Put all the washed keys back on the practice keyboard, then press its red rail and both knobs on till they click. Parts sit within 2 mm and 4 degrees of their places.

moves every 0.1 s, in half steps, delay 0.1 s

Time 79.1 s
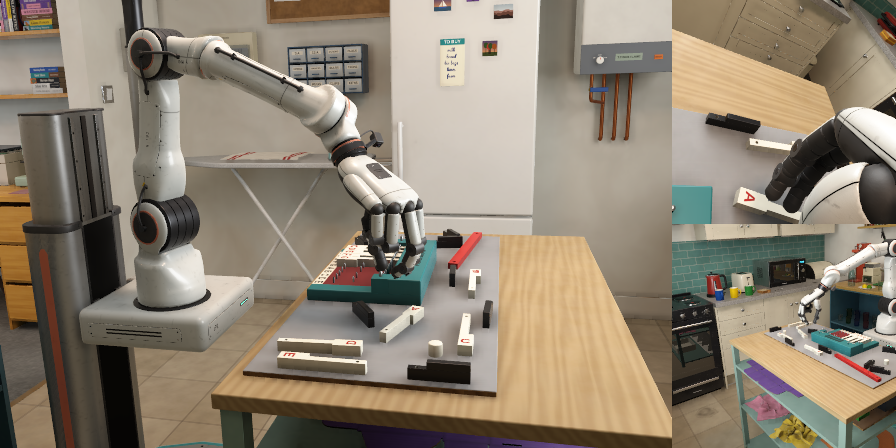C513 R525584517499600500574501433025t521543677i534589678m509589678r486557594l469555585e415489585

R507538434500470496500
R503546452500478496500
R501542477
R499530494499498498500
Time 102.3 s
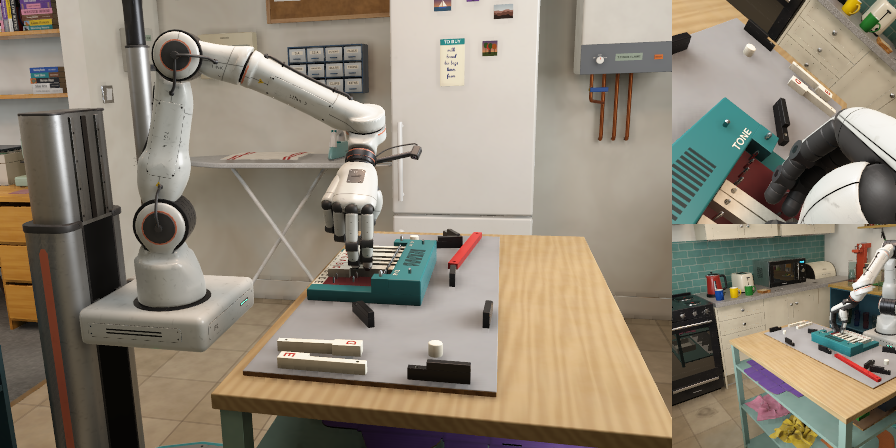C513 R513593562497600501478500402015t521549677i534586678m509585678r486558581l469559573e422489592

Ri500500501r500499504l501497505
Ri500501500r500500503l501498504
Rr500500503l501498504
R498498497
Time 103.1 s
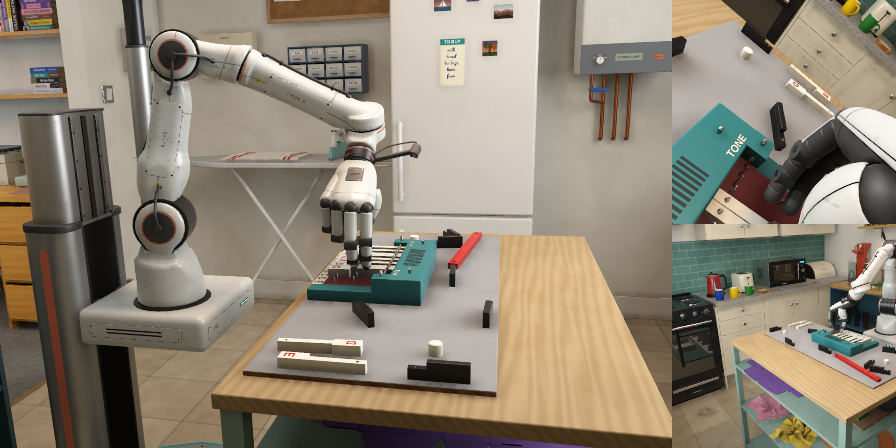C513 R511591557497600501479500402017t521548676i534586678m509586678r486557593l470555584e419489591

R467494392
R466496386m500503500
R467498383
R468498385496500497500
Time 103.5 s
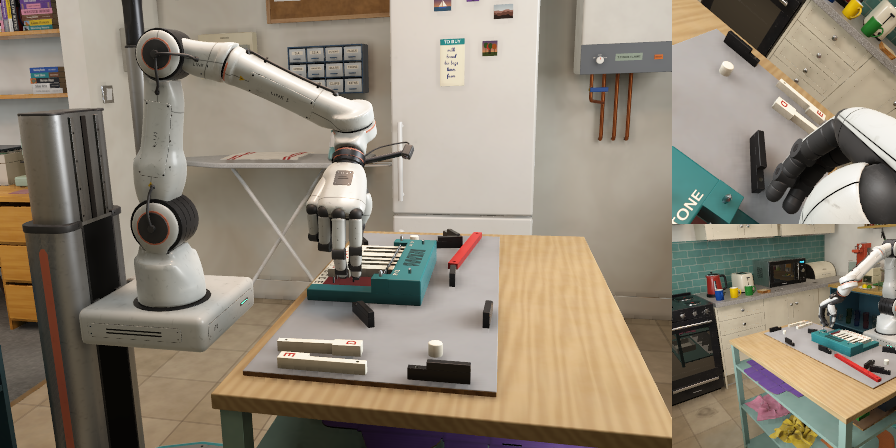C513 R505590533497600502480501402023t521544677i534589678m509589678r486557593l470555585e415489588

R468498385496498497500
R465498384
R466498386496500497500
R468500390
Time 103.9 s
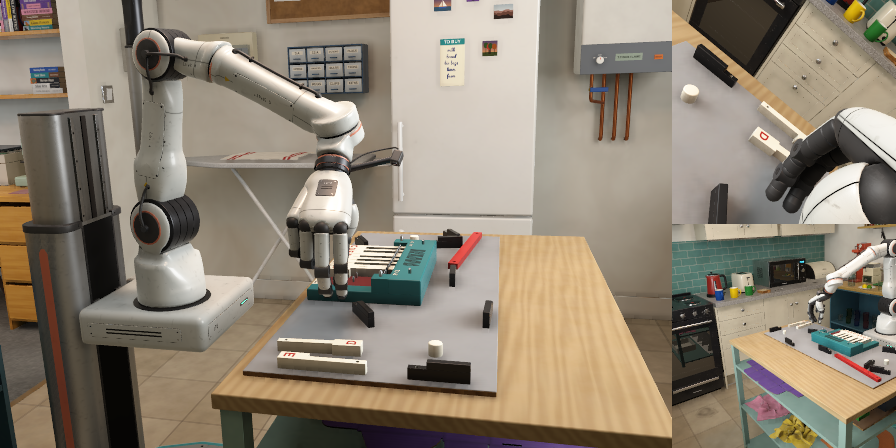C513 R498590508499600502481502402024t521544676i534589678m509589678r486557593l470555585e416489585

R470506398
R475510411495500498500
R481518437
R489522467
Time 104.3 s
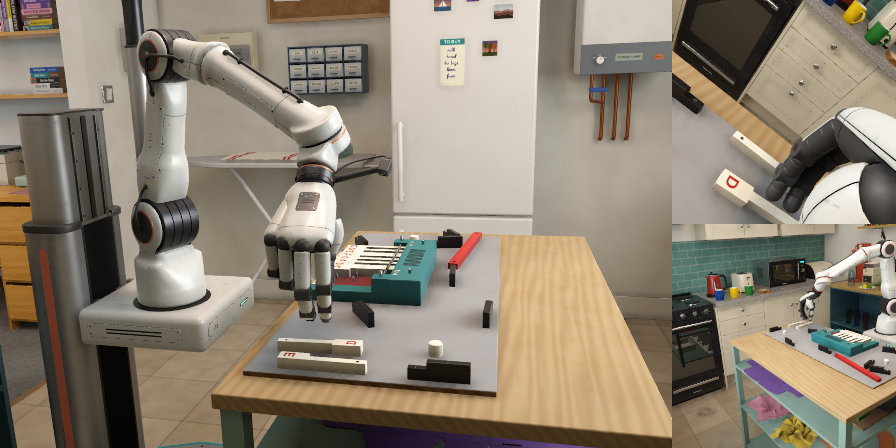C513 R492592487500600502481502402024t521544676i534589678m509589678r486557593l470555585e420490579

R495514487
R498504497497500499500
hold
hold
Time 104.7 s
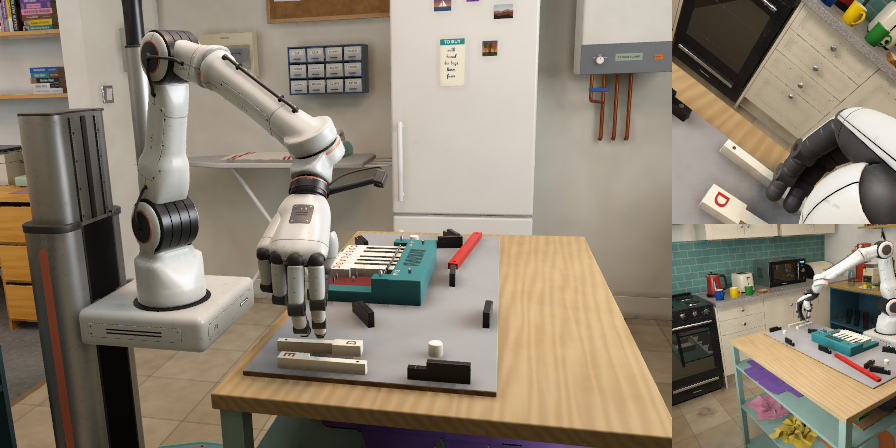C513 R491594484500600501481501402024t521544677i534589678m509589678r486557593l470555585e421490579

R501498502
hold
R501498502
R501498502
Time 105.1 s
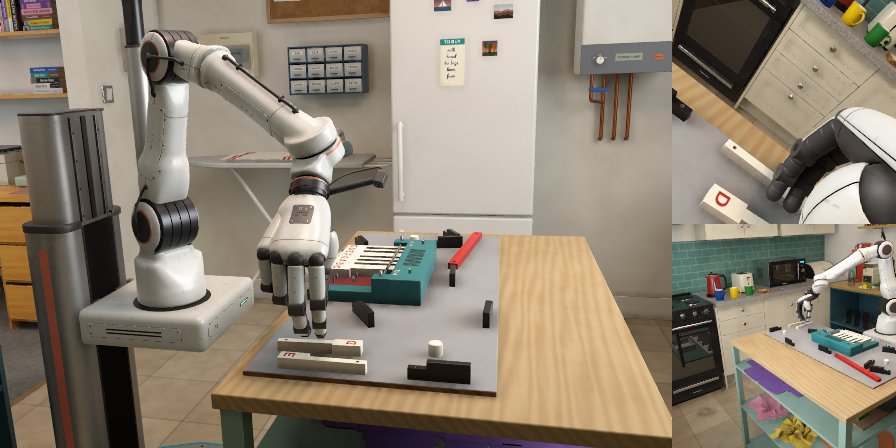C513 R492594484500600500481500402024t521544677i534589678m509589678r486557593l470555585e421490579

hold
hold
R499514503
R500530504
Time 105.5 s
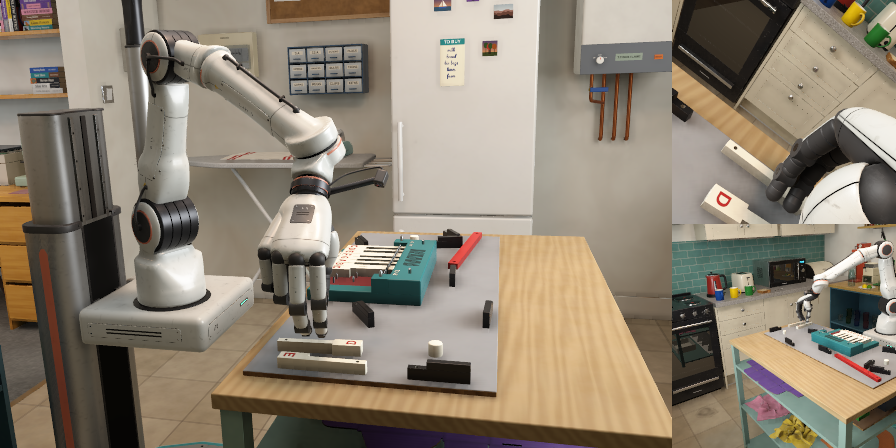C513 R492595484500600500481500402024t521544677i534589678m509589678r486557593l470555585e421490578

R500534504
R499524503t500503500i500499500m500498500
R499514503t500505500i500496500m500495500
R498506501500498500500
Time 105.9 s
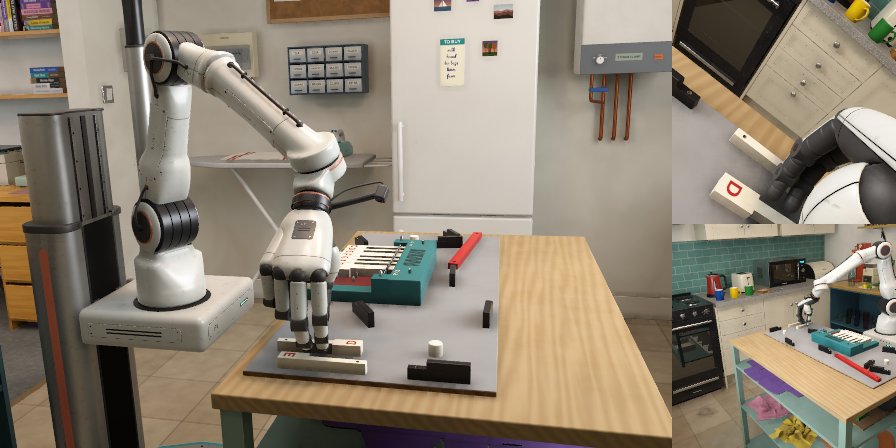C513 R492601485500600500481500402020t521546677i534588678m509587678r486557593l470555585e423491577

Rt500505500i500496500m500495500
Rt500504500i500496500m500495500
Rt500504500i500496500m500495500
Rt500504500i500496500m500499500
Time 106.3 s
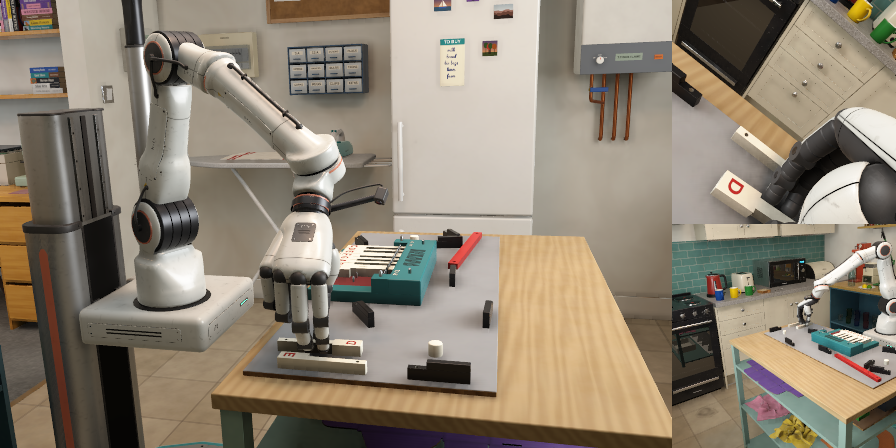C513 R492602485500600500482500402010t521551677i534583678m509582678r486557593l470555585e423491577

Rt500501500i500501500m500499500
Rt501504499i499499500m500498499r500501499l500500499
Rt501508497i499497499m500495498r500501497l500501497
R500496500t501510496i499495498r500500496l501501496
R500478500m499495498r500500496l501501496
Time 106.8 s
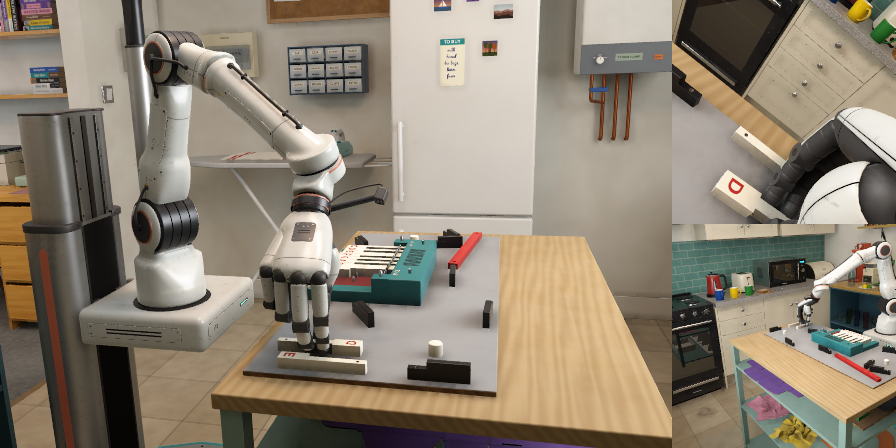C513 R492601485500600500482500402009t521552677i533582678m509581678r486557592l470556583e423491577

R500454504500498500500t501510498m499494498r500500496l501501496
R502426515500484500500r500500496l501501497
R507416528500466500500r500501496l501501497
R509432541500448500500r499501496l500501497
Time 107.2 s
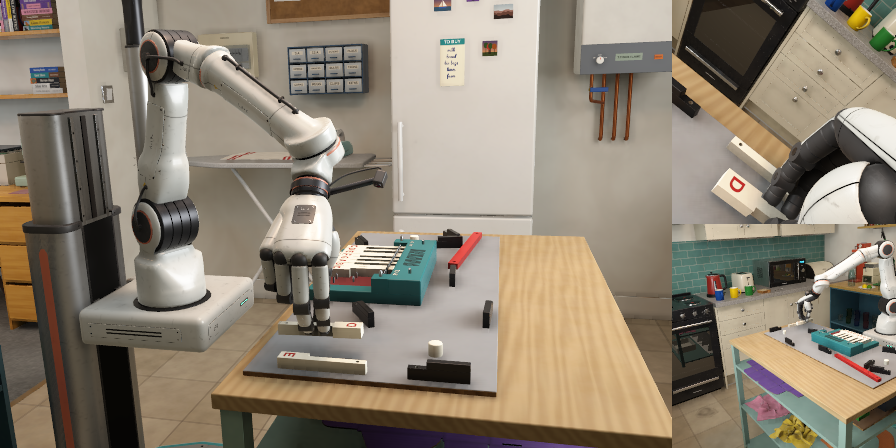C513 R493590487500600500490500400008t521552677i533582677m509581678r486557586l470557578e416489583

R512456550500436500500
R512480550502436499500t500510497i499495499r499501496l500501497
R512492550502438499500
R510498547502442499500r500501497l500501497
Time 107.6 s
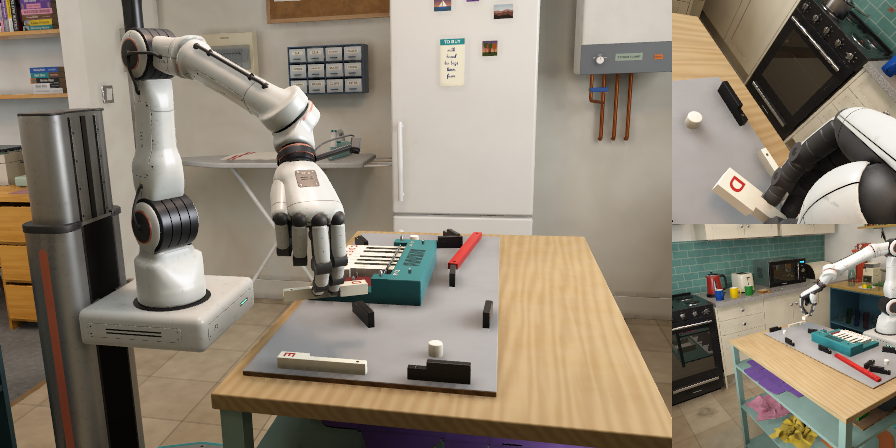C513 R495582498499600499536500407008t521552677i533582678m509581678r486558582l469559574e405488592

R510500543503448498500
R508500539503450496500r500502499
R510500538503452496500
R510500538502452499500
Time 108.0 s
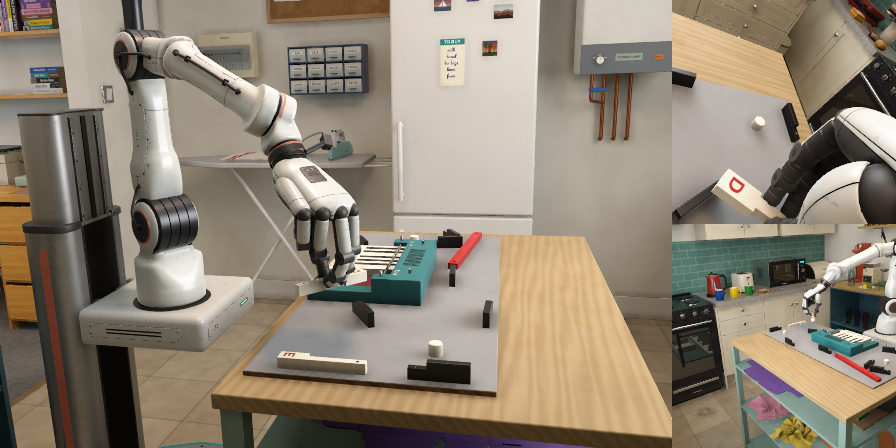C513 R498582507499600499570500429008t521552677i533582678m509581678r486560580l469559572e401488596

R510500538502452499500
R511500540503450498500
R509500541503448498500
R511500544503444498500
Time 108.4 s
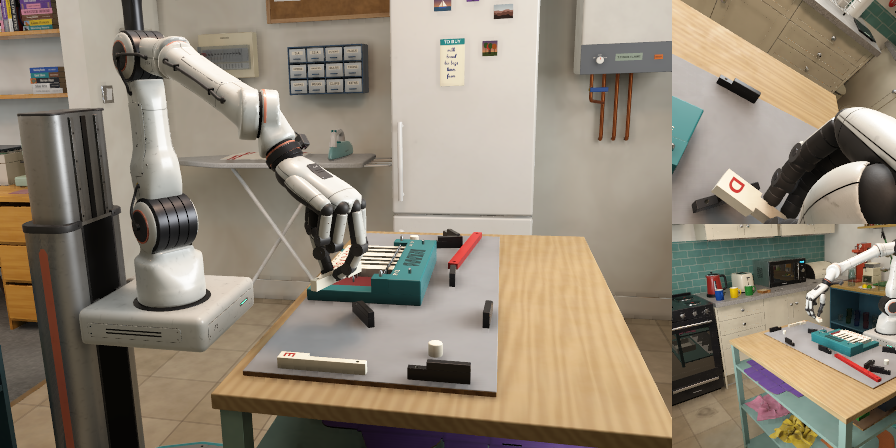C513 R500582516499600498592500460008t521552677i533582678m509581678r486560580l469559572e401488597

R513502548503440498500
R515502551504438500500
R514502554504434500500
R514502554504432500500
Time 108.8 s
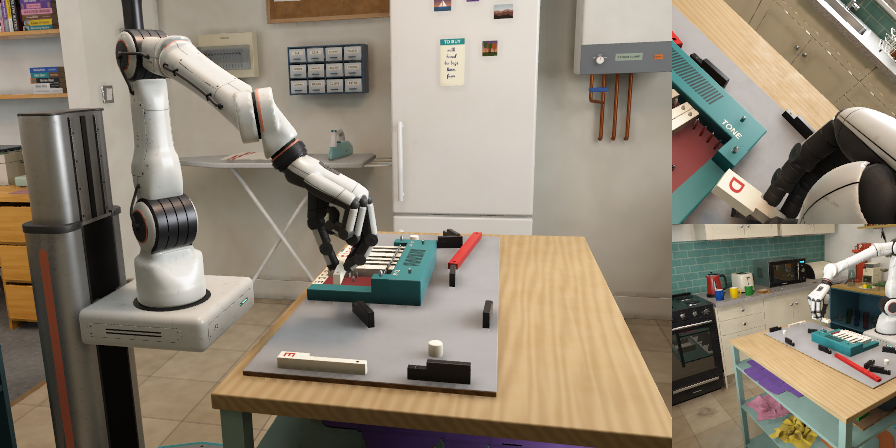C513 R503582526500600498600501505008t521552677i533582678m509581678r486560580l469559572e405488592

R514502554504432500500
R514502554505432502500
R515502556505432502500
R514502554505434502500
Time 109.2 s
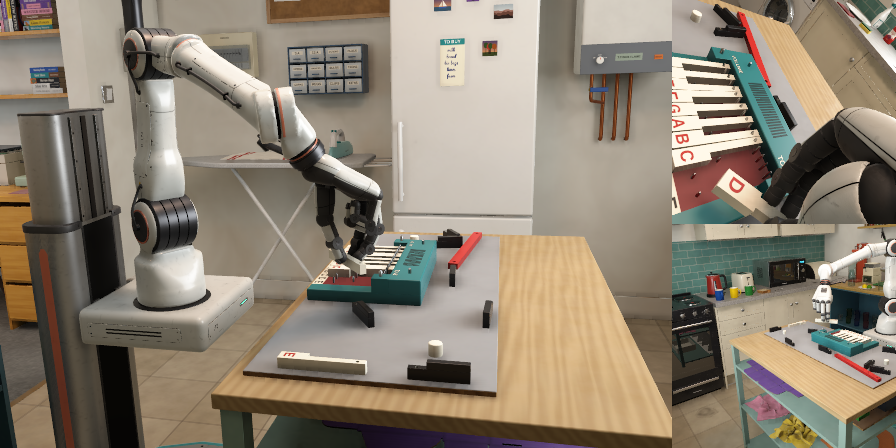C513 R506582538501600498584501555008t521552677i533582678m509581678r486560580l469559572e412488585

R514504554504432503500
R514508554504432503500
R514514554504434503500
R511522544504448503500
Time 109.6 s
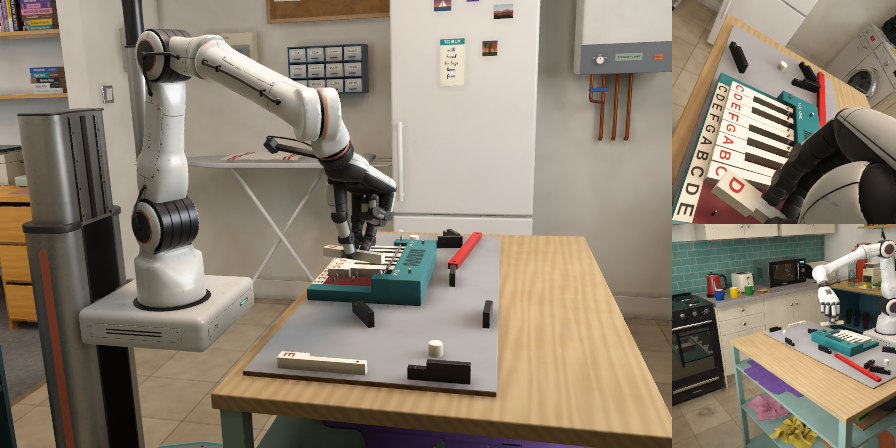C513 R510583550501600498545501589008t521552677i533582678m509581678r486560580l469559572e422490579

R507532528504466503500
R502528512504484503500
R500514504
R498502501t499510497i500496499r499501499
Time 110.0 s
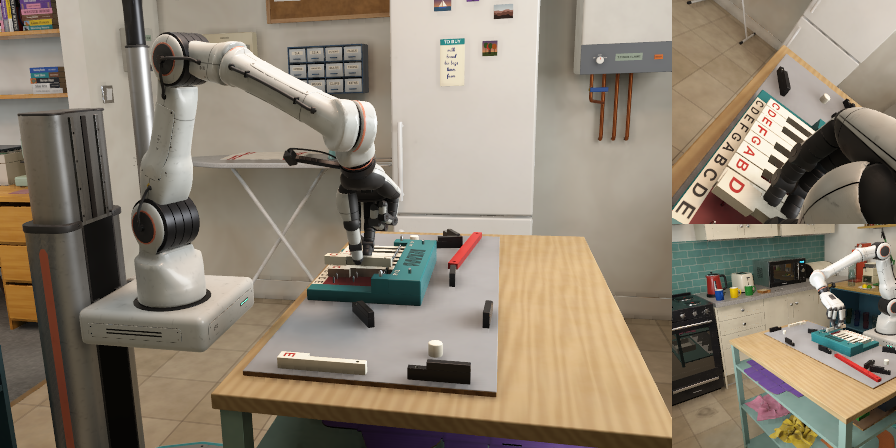C513 R511588555501600500524500597008t521552677i533582678m509581678r486560580l469559572e428492576

hold
hold
hold
hold
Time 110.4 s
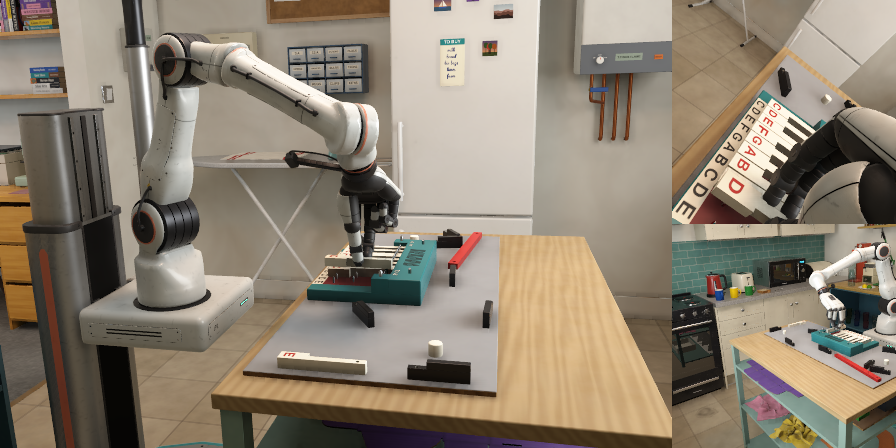C513 R511588555500600500524500597008t521552677i534582678m509581678r485561579l469559572e428492576

R496500500
hold
hold
R499498498500498500500
hold
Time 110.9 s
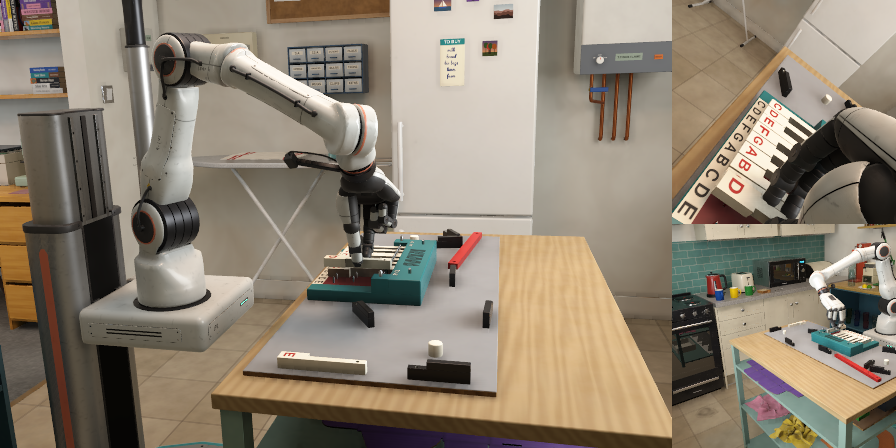C513 R511588555500600500524500597008t521552677i534582678m509581678r485561579l469559572e428492576

hold
R501502502501496502500
R503506501502494503500
R503512501502496503500
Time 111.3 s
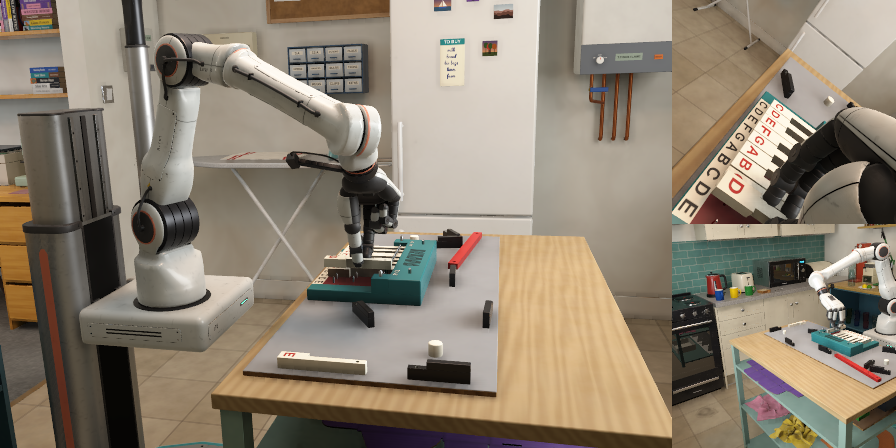C513 R511589555499600501521499598008t521552677i534582678m509581678r485561579l469559572e430493575

R500514500
R500514500
R502516499t499507498i499497499m500496498
Rt500502499i500499499m500498499
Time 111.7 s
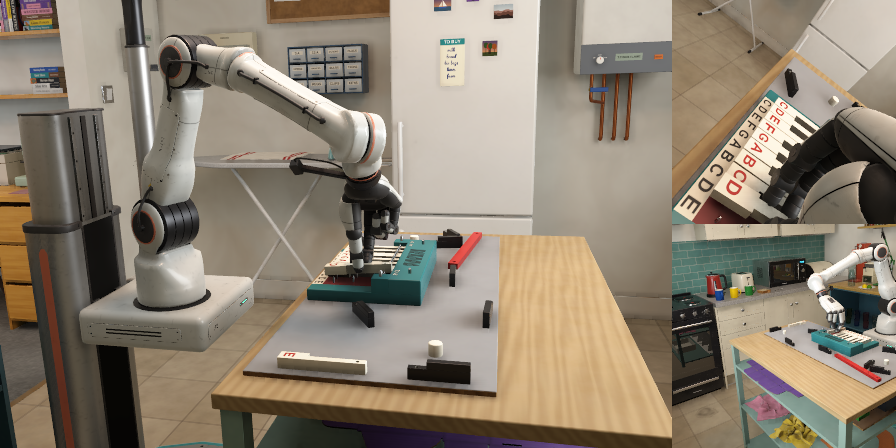C513 R511592555498600501521499598008t521552677i534582678m509581678r485561579l469559572e431493574

R500502500t500499500i500501500m500500499
Rt500499500i500502500m500501500
Rt500498500i500502500m500502500
Rt500498500i500503500m500502500
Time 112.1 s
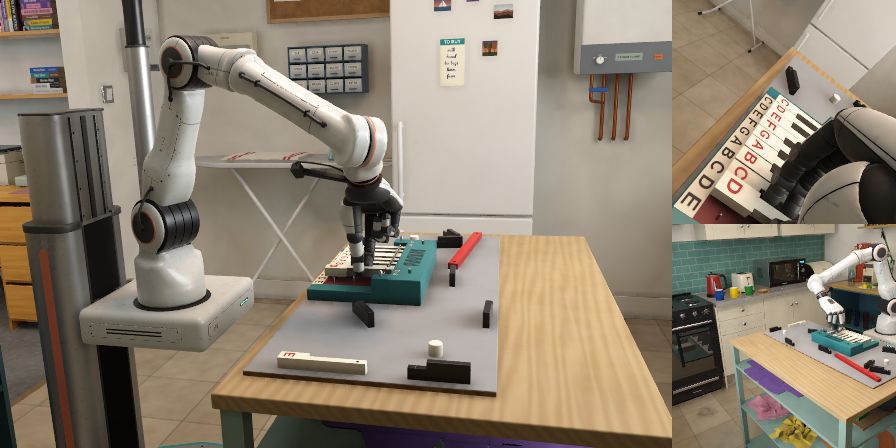C513 R511593555498600501521499598012t521550677i534584678m509583678r485561579l469559572e431493574

Rt500496500i500503500m500504500
Ri500502500m500503500r500498505l501498504
Rt500498500r500499505l500498504
Rm500501500r501499505
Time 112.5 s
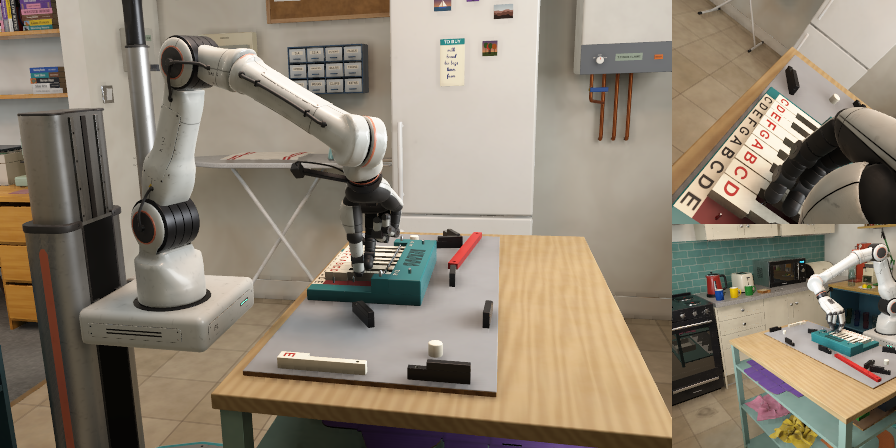C513 R512593555498600501521499598018t521546677i534586678m509586678r485559583l469558575e431493574

Rl500499502
Rr500500503l500500502
Rr499499502l501500502
Rr499499502l501500502
Rr500499501
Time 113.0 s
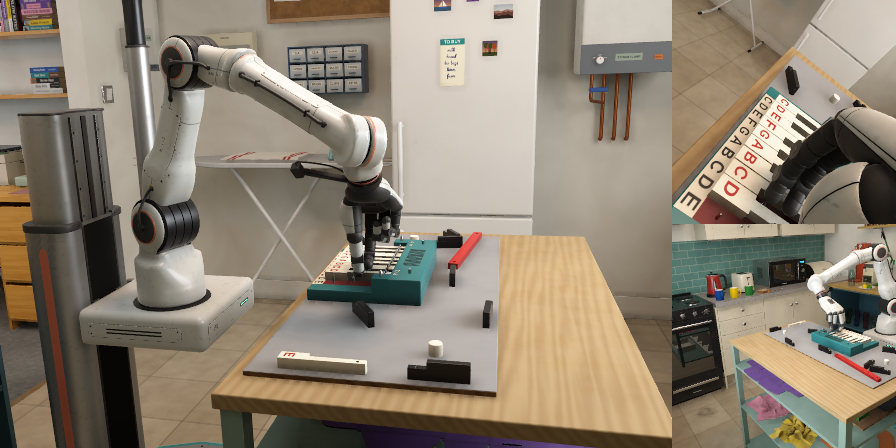C513 R511593555498600501521499598018t521547677i534586678m509586678r485558587l469557578e431493574

R497496499t500498500i500502500m500503500r500499502l501500502
R496484493500506500500t500497500i500503500m500505500r500500503l501499503
R496470484500516500500m500503500r500500503l501498504
R491470464500538500500r500500503
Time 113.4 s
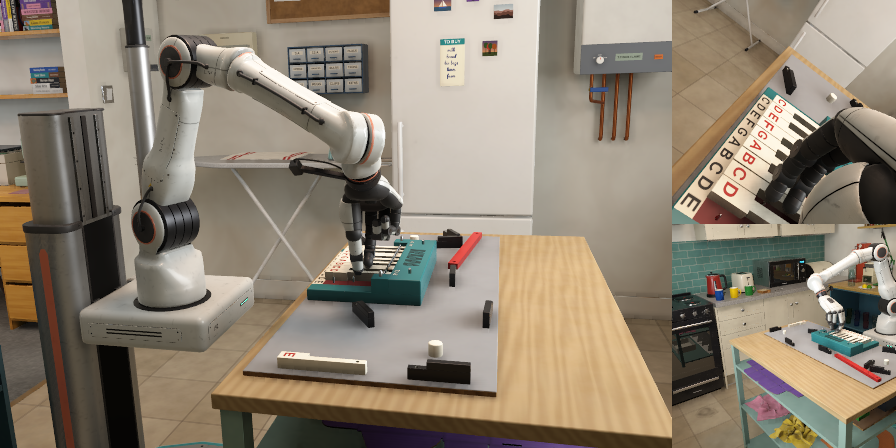C513 R511590554498600502526499597024t521544677i534589678m509590678r486558590l470556582e430493575

R488476445499556498500r500500503l500500503
R484486438499564498500r500499502
R483492436497568499500r500499502
R484498438497566499500
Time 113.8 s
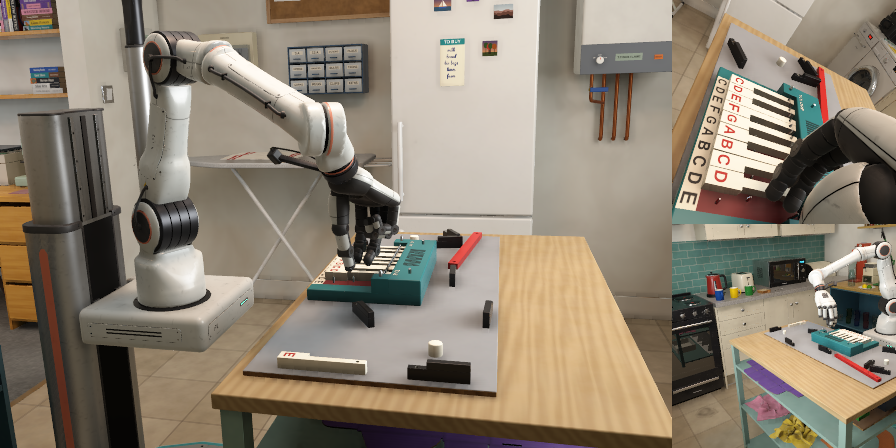C513 R509587541499600502567499574024t521544677i534589678m509590678r486557593l469556584e421490577

R484498435497566499500
R484498435497566499500
R484498435496568497500
R485498437496568497500
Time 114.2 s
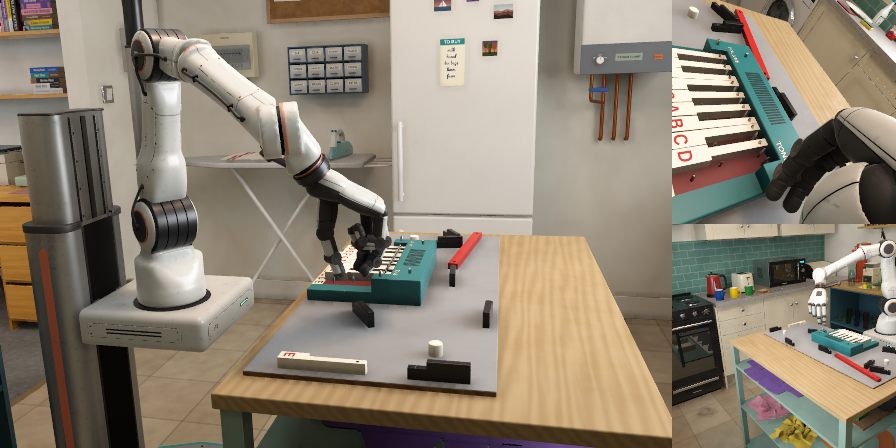C513 R506587527500600503595499532024t521544677i534589678m509590678r486557594l469556585e414489582

R485498437496566500500
R485498437496566500500
R485500437496566500500
R487498441496564500500
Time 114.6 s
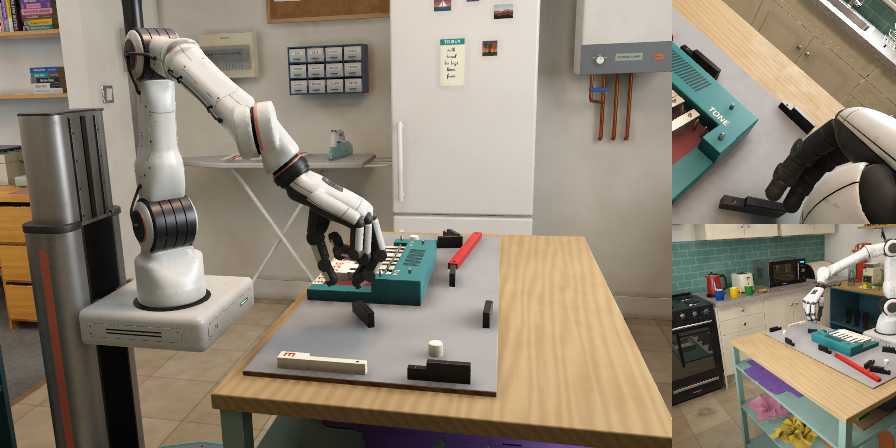C513 R503587512500600503598500481024t521544677i534589678m509590678r486557594l469556585e409488587

R489498447494558501500
R489498451494552501500
R491500455496548500500
R492500457496546500500
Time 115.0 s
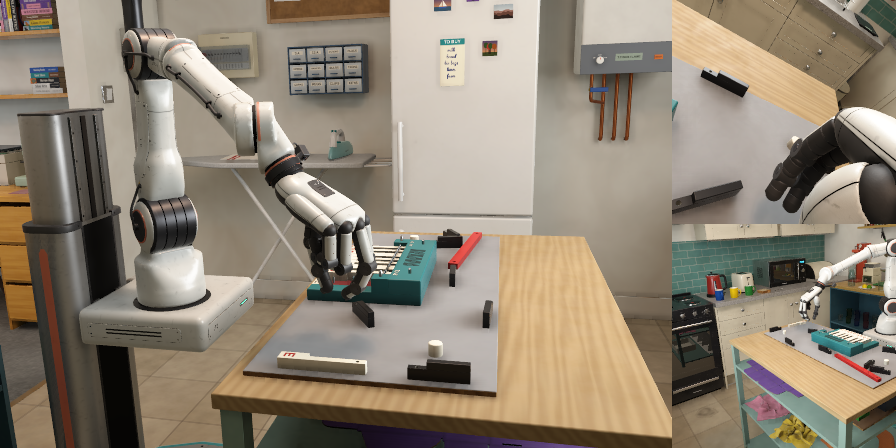C513 R500587501501600502582500443024t521544677i534589678m509590678r486557594l469556585e408488589

R492500457497546502500
R492498457497546502500
R492500457497546502500
R491498455497548502500
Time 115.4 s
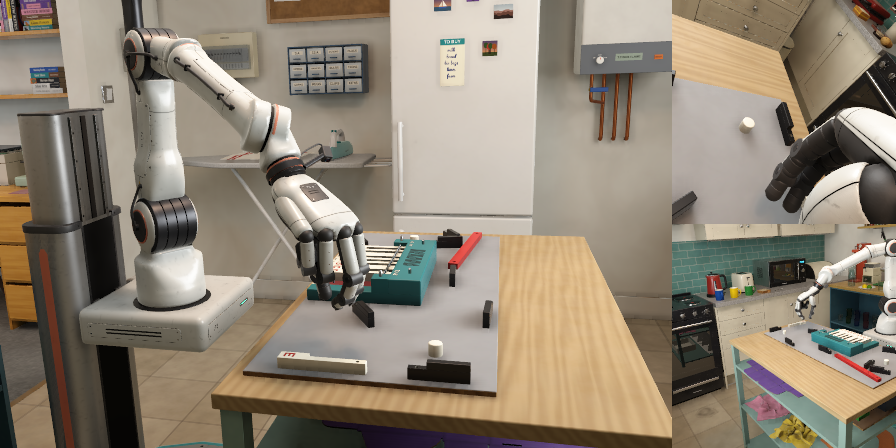C513 R499587491501600502557501418024t521544677i534589678m509590678r486557594l469556585e410488587

R492500452497550504500
R492500449497552502500
R489502444497558502500
R486506439497564504500
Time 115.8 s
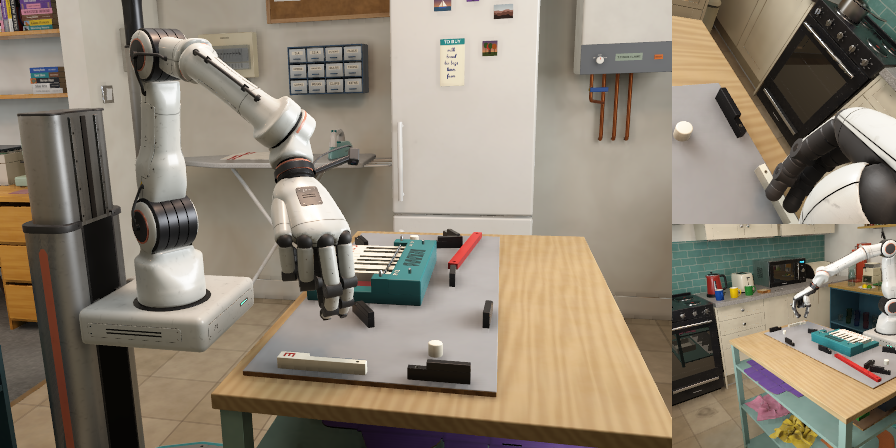C513 R496587480502600501519501402024t521544677i534589678m509590678r486557594l469556585e416489580

R488516438497566504500
R489526444497558504500
R494534464497538504500
R496532484497518504500
